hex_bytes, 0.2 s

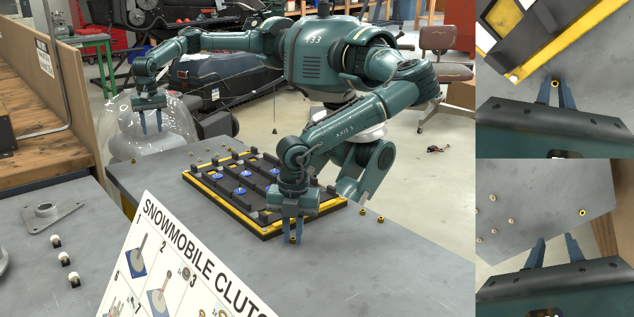R -309 483 1381, 0 100 0, -95 0 -32, 39. L 99 570 842, 0 100 0, 96 0 -28, 16. Base. Camera 585, -2 40 92, 100 5 0

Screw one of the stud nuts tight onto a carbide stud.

800800800800800800A49800800800800800800FFF800800800
